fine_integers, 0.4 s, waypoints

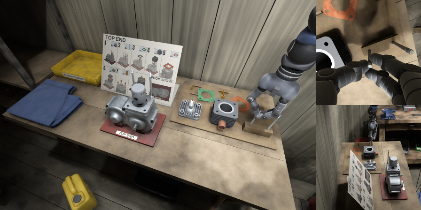R 602 -291 135, 0 1 -100, -52 -85 -1, 0, tips 0 -9 176, 15 11 178, -15 4 176. Base. Camera 133 10 606, 66 15 -74, 21 -98 -1
60178,-29082,13528,-30150,8501,14,0,0,-923,17554,1517,1107,17783,-1517,393,17596,0,0,0

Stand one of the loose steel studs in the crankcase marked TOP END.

60146,-29075,14343,-30148,8498,8,0,0,-131,17188,1517,203,17421,-1517,80,17464,1,19,1
